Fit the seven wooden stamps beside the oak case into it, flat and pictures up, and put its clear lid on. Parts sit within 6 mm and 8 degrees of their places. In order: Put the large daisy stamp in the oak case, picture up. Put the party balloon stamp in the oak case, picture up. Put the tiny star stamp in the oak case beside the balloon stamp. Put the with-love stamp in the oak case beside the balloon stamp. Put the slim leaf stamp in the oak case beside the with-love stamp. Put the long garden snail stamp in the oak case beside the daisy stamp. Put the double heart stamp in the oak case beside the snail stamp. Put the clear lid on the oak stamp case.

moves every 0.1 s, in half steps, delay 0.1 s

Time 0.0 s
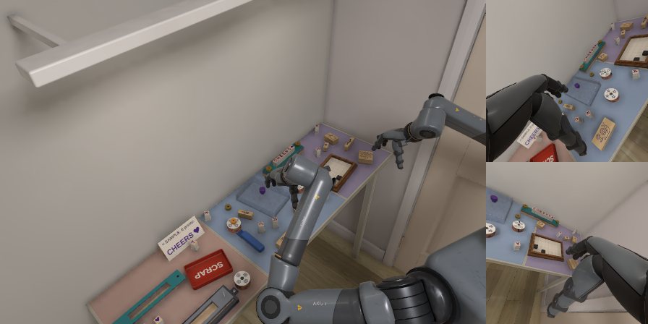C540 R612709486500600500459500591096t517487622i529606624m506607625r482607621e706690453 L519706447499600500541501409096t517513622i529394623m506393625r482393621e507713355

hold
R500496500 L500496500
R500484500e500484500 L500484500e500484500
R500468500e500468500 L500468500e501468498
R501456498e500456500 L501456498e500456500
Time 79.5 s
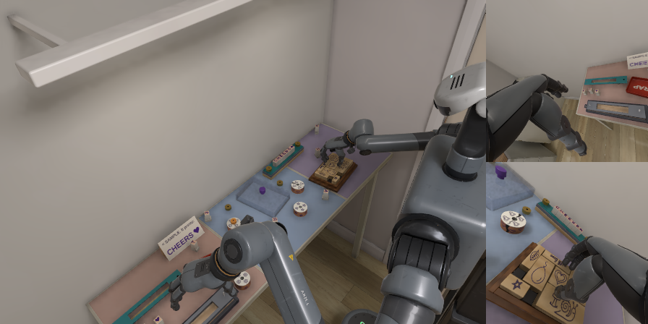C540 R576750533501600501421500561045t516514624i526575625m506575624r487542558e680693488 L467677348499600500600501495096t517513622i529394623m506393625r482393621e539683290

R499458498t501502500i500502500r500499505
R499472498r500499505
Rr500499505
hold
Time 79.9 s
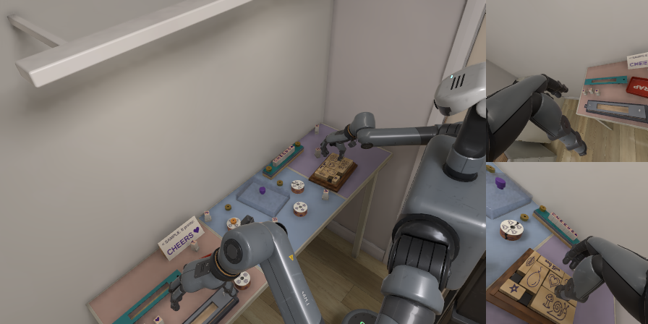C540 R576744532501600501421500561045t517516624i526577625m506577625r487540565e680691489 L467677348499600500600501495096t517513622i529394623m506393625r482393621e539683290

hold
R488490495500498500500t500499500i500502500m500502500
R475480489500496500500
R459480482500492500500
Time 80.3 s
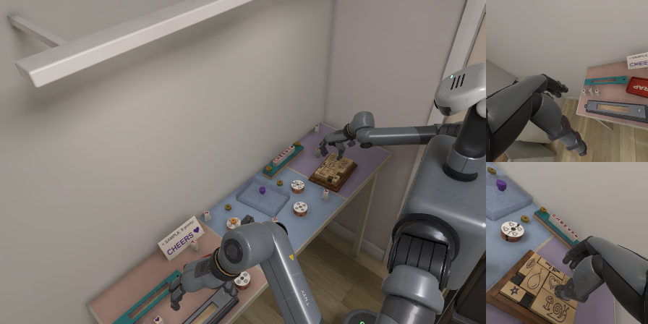C540 R574742531501600501420500560047t517515624i526579625m506579625r487540567e679691490 L467677348499600500600501495096t517513622i529394623m506393625r482393621e539683290

R446486476500490500500t500499500
R434492471500488500500
R424494466500484500500
R415496462500482500500
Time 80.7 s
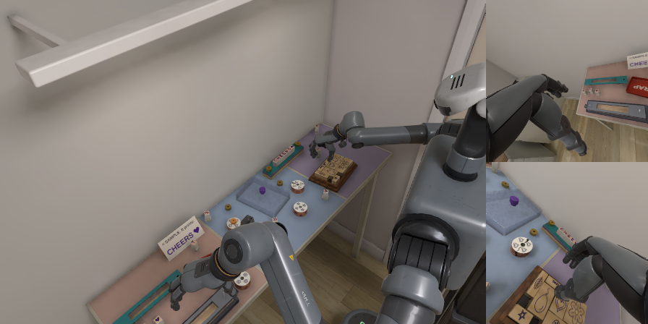C540 R560740525501600501414501552048t517515624i526579625m506579625r487540567e669693496 L467677348499600500600501495096t517513622i529394623m506393625r482393621e539683290

R408498459498480501500
R405500456498478501500
R405500456501478502500
R405498456501478502500
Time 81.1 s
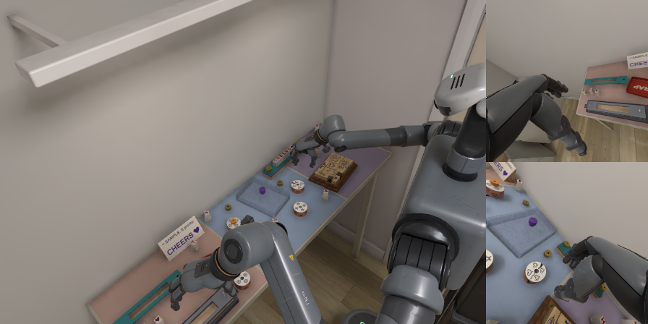C540 R539740516501600501407501537048t517515624i526579625m506579625r487540567e651699501 L467677348499600500600501495096t517513622i529394623m506393625r482393621e539683290

R405498456498478501500
R405498456498478501500
R406500458499478503500
R411500460499480503500
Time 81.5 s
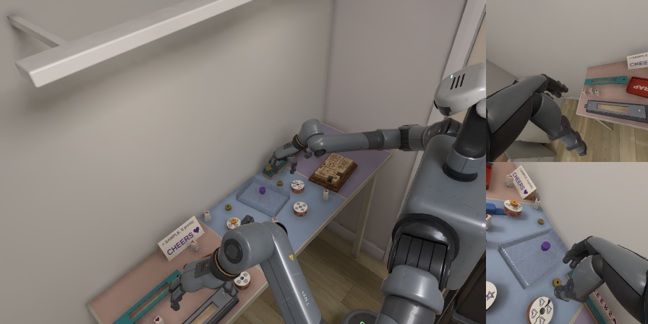C540 R518740506501600500402501521048t517515624i526579625m506579625r487540567e630701501 L467677348499600500600501495096t517513622i529394623m506393625r482393621e539683290

R418502463501484502500
R428508468501488502500
R443514474498490501500
R466526485498494501500
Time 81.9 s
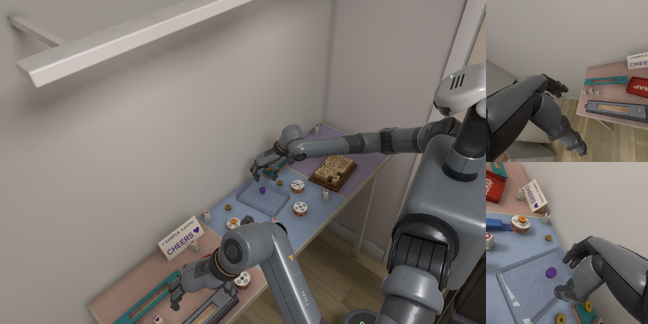C540 R501742499501600500401501510048t517515624i526579625m506579625r487540567e615701498 L467677348499600500600501495096t517513622i529394623m506393625r482393621e539683290

R487534494501498502500
R500524500
hold
hold
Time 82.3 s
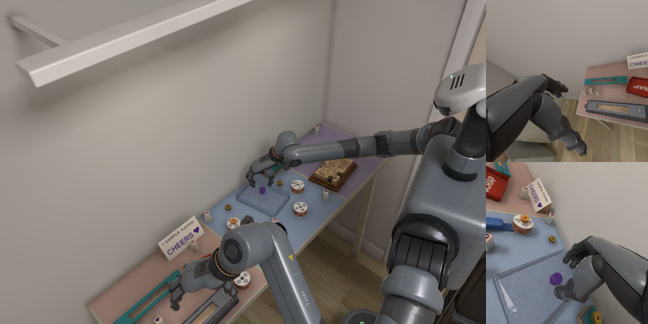C540 R500747498500600500400500509048t517515624i526579625m506579625r487540567e613703497 L467677348499600500600501495096t517513622i529394623m506393625r482393621e539683290

R500500500
R500502500t500503500i500497500m500497500
R501512497t500505500i500495500m500495500
R502524496t500505500m500495500
R502530496t500504500i500495500m500495500
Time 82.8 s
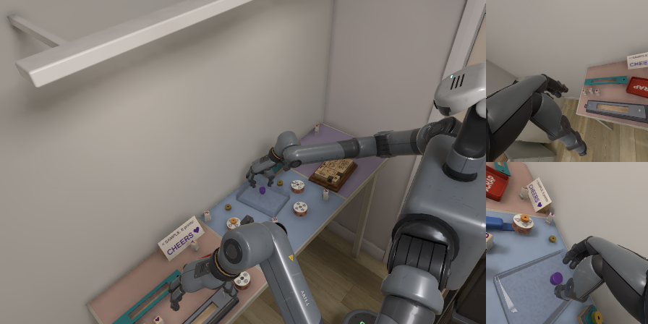C540 R500749498500600500400500509041t517518624i526576625m506576625r487540567e614704496 L467677348499600500600501495096t517513622i529394623m506393625r482393621e539683290

R502528499t500504500i500495500m500495500
R502522499t500504500i500495500m500495500
R500512500t500504500i500495500m500495500
R500504500t500504500i500495500m500495500
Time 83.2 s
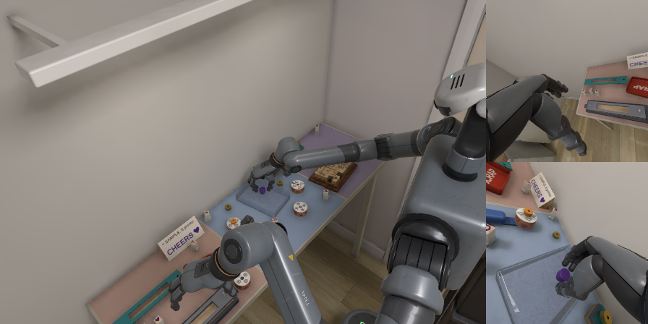C540 R500754497500600500400500509031t517522624i526570625m506569625r487540567e614705495 L467677348499600500600501495096t517513622i529394623m506393625r482393621e539683290

Rt500504500i500495500m500495500
Rt500504500i500495500m500495500
Rt500504500i500495500m500495500
Rt500505500i500499500m500495500
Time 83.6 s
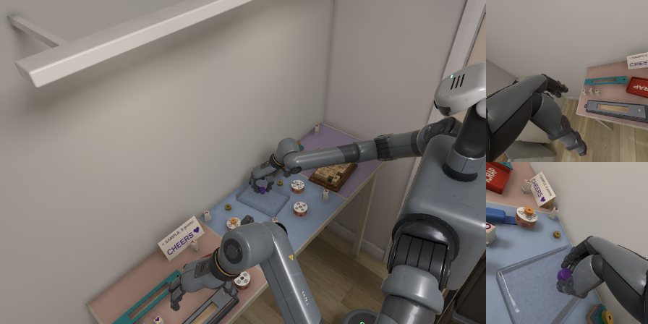C540 R500754497500600500400500509021t517527624i525564625m506563625r487540567e614705495 L467677348499600500600501495096t517513622i529394623m506393625r482393621e539683290

Rt500504499i500498499m500498499
Rt501514496i499493498m500495497r500500498
Rt502519494i499490497m500492496r500500497
hold
Rt502518495i499490497m500491497r500500497
R500500500r500500497
R500498500r500500497
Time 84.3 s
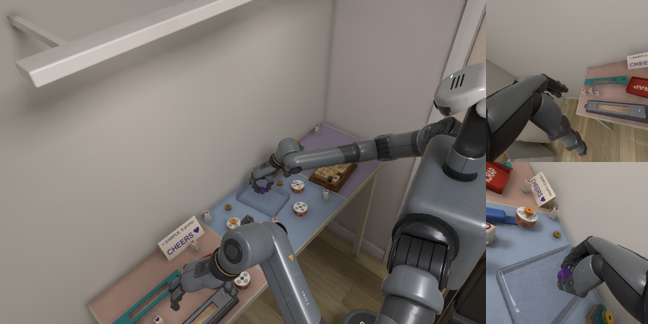C540 R500754497500600500400500509017t517529623i525563625m506561624r487540563e614705495 L467677348499600500600501495096t517513622i529394623m506393625r482393621e539683290

R500486500
R500472500r500500497
R500456500t502519494i499489497m500491496
R502442499t502522492i499488496m500490495r500501498
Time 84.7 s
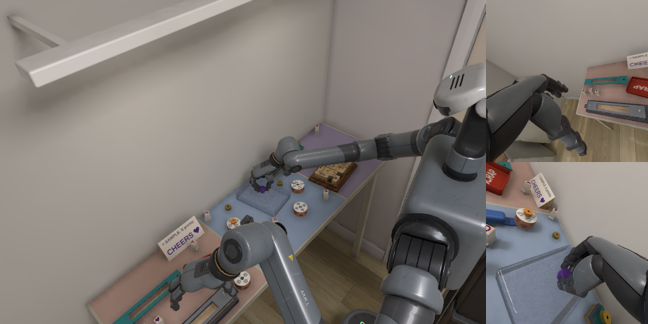C540 R500751497500600500400500509017t517529624i525563625m506561625r487540559e614704496 L467677348499600500600501495096t517513622i529394623m506393625r482393621e539683290

R510432501500510500500t503524491i499487495m500489494r500501498
R520430507500520500500t503525491i499486495m500488494r500501499e515486517
R540444516500528500500r500501499
R559460525499534498500r500502499
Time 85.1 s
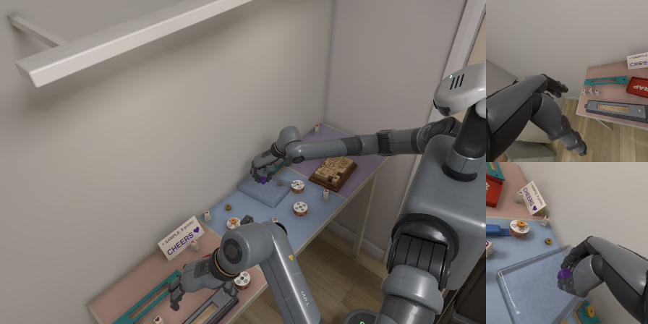C540 R503737499500600500402500520016t517529623i525563624m506561624r487541557e618701499 L467678348499600500600501495096t517513622i529394623m506393625r482393621e539683290

R570476528499536498500
R567484528500536500500
R565492527500536500500
R562496526500536500500
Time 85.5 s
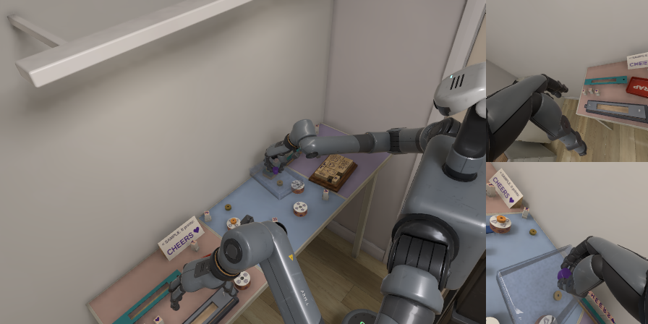C540 R518732505500600500411500546016t517529623i525563624m506561624r486543556e629703500 L467677348499600500600501495096t517513622i529394623m506393625r482393621e539683290

R561500524500536500500
R561500524499538498500
R561500524499538498500
R561500524502536499500
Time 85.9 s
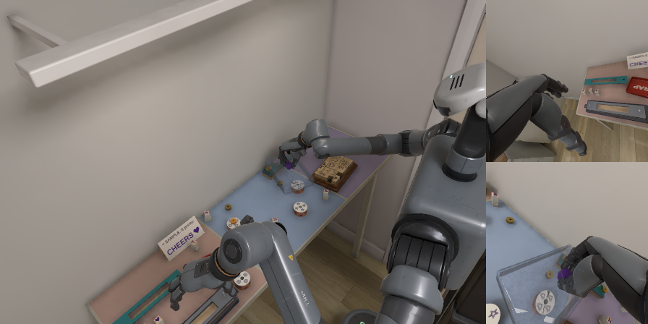C540 R531732510500600499428500569016t517529623i525563624m506561624r486543556e639705498 L467677348499600500600501495096t517513622i529394623m506393625r482393621e539683290

R558500524502536499500
R558498524499536498500
R558498524499536498500
R559498525502536499500e530500492
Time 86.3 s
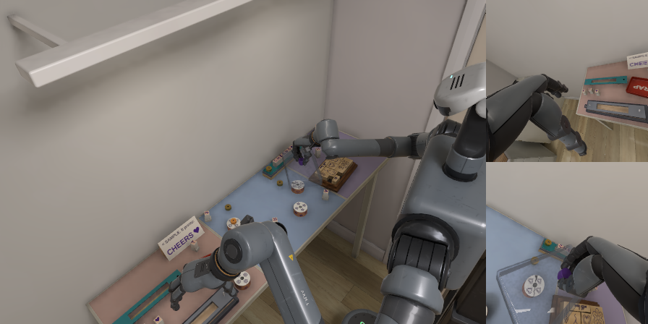C540 R544732516499600499449500586016t517529623i525563624m506561624r486543556e646707495 L467677348499600500600501495096t517513622i529394623m506393625r482393621e539683290

R561500524500536500500e530500492
R562498526500536500500e528502488
R564500525499536498500e527504486
R564500525499536498500e527504486
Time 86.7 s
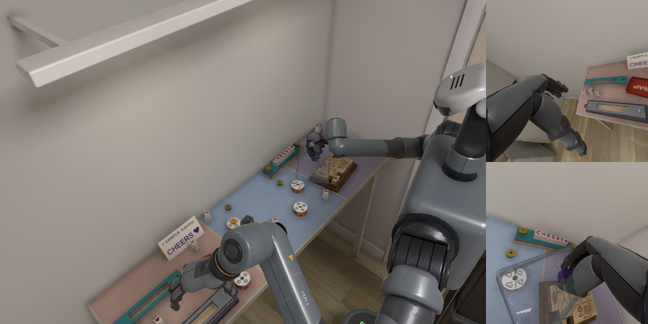C540 R558732522499600500475500597016t517529623i525563624m506561624r486543556e653708492 L467677348499600500600501495096t517513622i529394623m506393625r482393621e539683290

R567504528502536499500
R568506529502536499500
R562512526499532498500
R549518520499524498500
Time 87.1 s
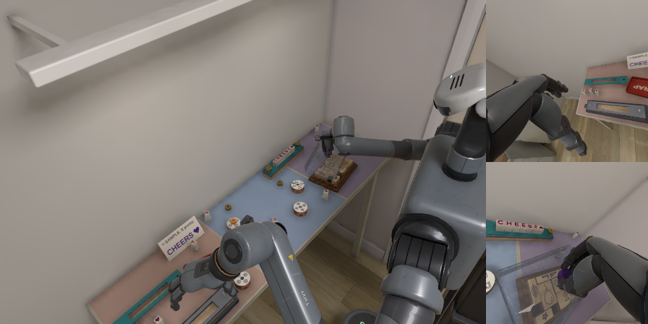C540 R572734528499600500502500600016t517529623i525563624m506561624r486543556e659709488 L467677348499600500600501495096t517513622i529394623m506393625r482393621e539683290

R530526512502516499500
R515530505502510499500
R503518501
R500504500
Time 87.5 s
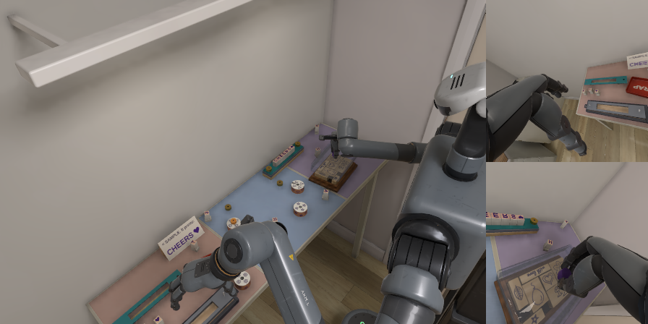C540 R578740530500600500513500599016t517529623i525563624m506561624r486543556e661710486 L467677348499600500600501495096t517513622i529394623m506393625r482393621e539683290

hold
hold
R502504499500502500500
R502512499502502499500
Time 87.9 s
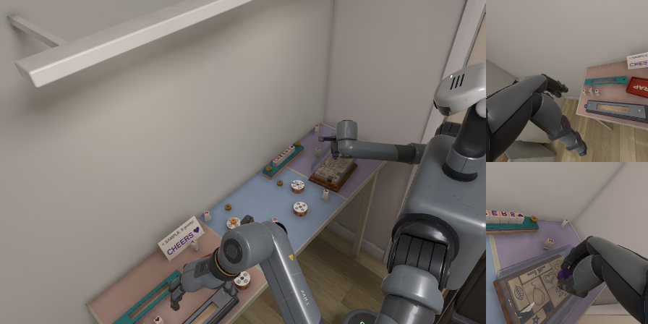C540 R578740531500600500513500599016t517529623i525563624m506561624r486543556e661710486 L467677348499600500600501495096t517513622i529394623m506393625r482393621e539683290

R501518497
R501518497e504498500
R502518499e504498500
R501516502e502500499
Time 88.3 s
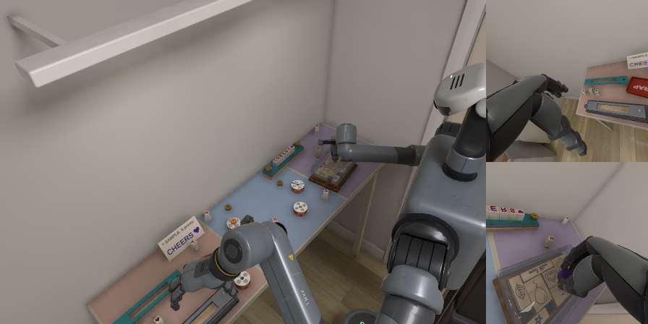C540 R579745530501600501514499599016t517529623i525563624m506561624r486543556e662710485 L467677348499600500600501495096t517513622i529394623m506393625r482393621e539683290

R500512500
R499508498
R499510498
R500512500
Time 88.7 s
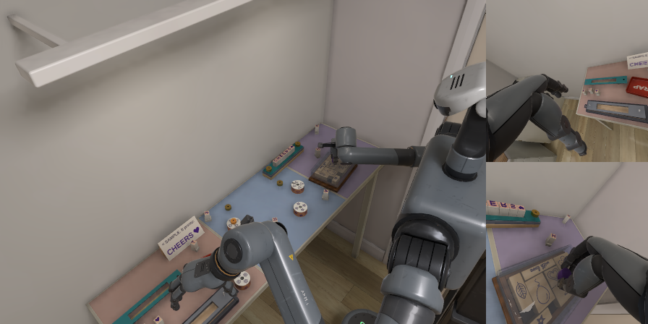C540 R578748530501600501514499599016t517529623i525563624m506561624r486543556e662711485 L467677348499600500600501495096t517513622i529394623m506393625r482393621e539683290

R502512499
R502510499
hold
hold
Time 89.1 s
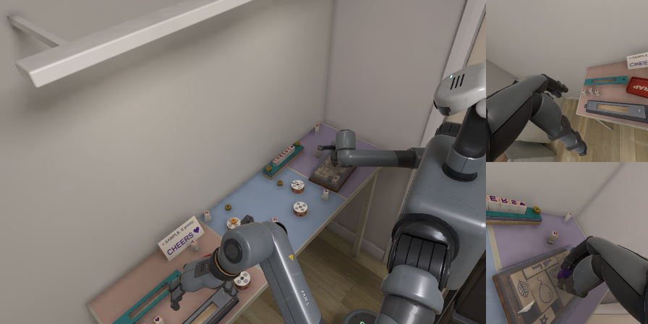C540 R579750530500600501514499599016t517529623i525563624m506561624r486543556e663711484 L467677348499600500600501495096t517513622i529394623m506393625r482393621e539683290

R500502500
hold
R500504500t503519494i499490497m500491497
R500502500t501507498i500497499m500497499
Rt500499500i500501500m500501500
Rt500499500i500501500
Rt500499500i500502500m500502500
R500500500t500498500i500502500m500502500
Rt500495500i501506500m500507500r500499502
R500496500t500489500i501511500m500513500r500499505
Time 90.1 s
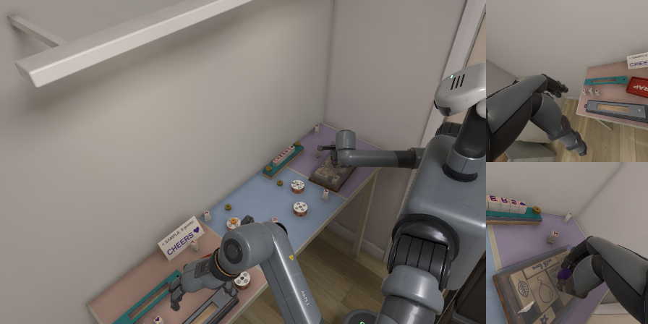C540 R579750530501600501514499599022t517526623i525566625m506564624r486543556e662711484 L467677348499600500600501495096t517513622i529394623m506393625r482393621e539683290

R500490500t500486500i501514500m500516500r500499505
R500480500t500489500i501512500m500513500r500499505
R500468500m500507500r500499505
R500458500r500499504
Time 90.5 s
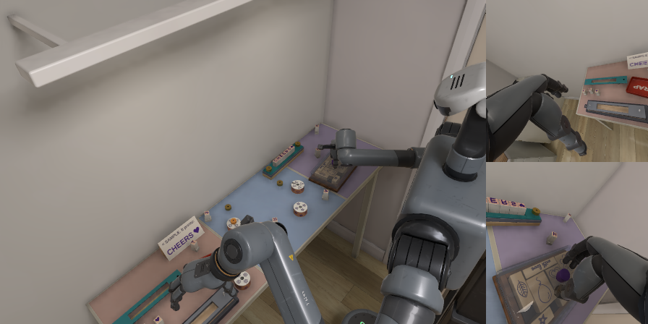C540 R579747530501600501514499599052t517512624i527581625m506581625r487541563e662711485 L467677348499600500600501495096t517513622i529394623m506393625r482393621e539683290

R500452500r500499503
R500446500e493490516
R500442500e492488518
R500446500
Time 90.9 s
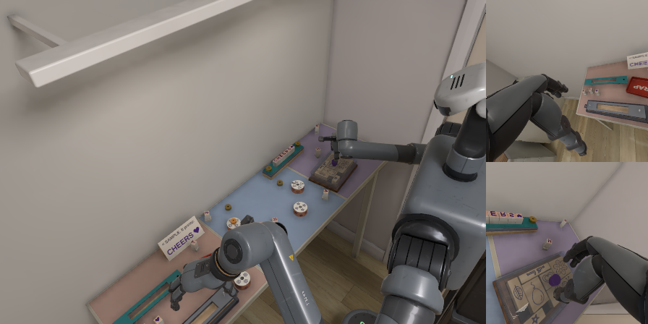C540 R579738530501600501514499599055t517511624i527582625m506582625r487540566e661710487 L467677348499600500600501495096t517513622i529394623m506393625r482393621e539683290

R500454500
R500472500
hold
hold
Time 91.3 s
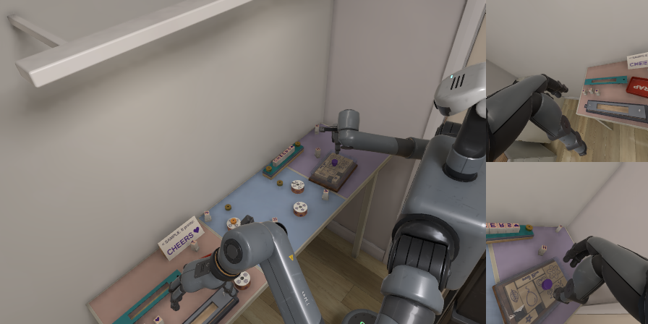C540 R579728530501600501514499599055t517511624i527583625m506582625r487540566e659708489 L467677348499600500600501495096t517513622i529394623m506393625r482393621e539683290

hold
hold
hold
hold
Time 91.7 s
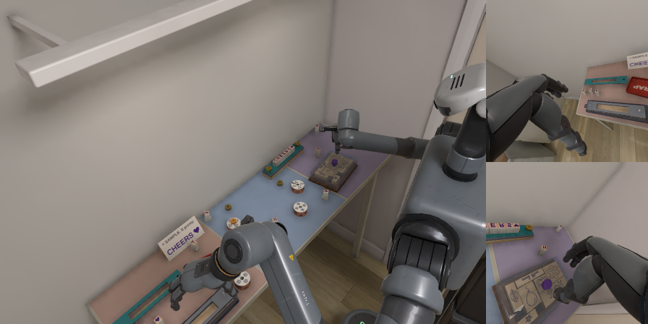C540 R579728530501600501514499599055t517511624i527583625m506582625r487540566e659708489 L467677348499600500600501495096t517513622i529394623m506393625r482393621e539683290

hold
hold
hold
hold
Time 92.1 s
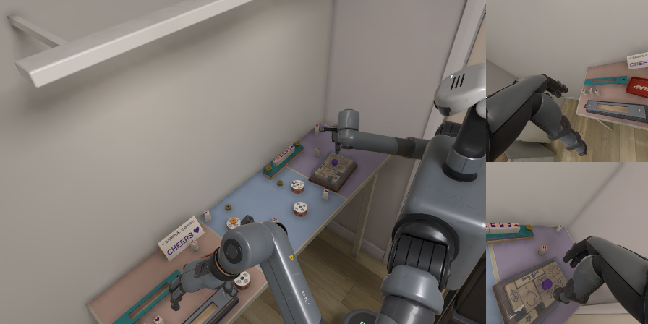C540 R579728530501600501514499599055t517511624i527583625m506582625r487540566e659708489 L467677348499600500600501495096t517513622i529394623m506393625r482393621e539683290

done
